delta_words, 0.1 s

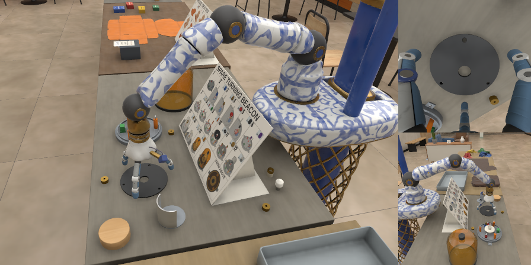R -150 695 691, 1 100 -1, -92 0 -39, 142, tips 0 -91 141, 78 45 141, -76 44 143. Base. Camera 722, 2 60 80, 100 -4 0

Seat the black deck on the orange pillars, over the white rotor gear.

R down 5t500509503i489494505m511494504 B500500500
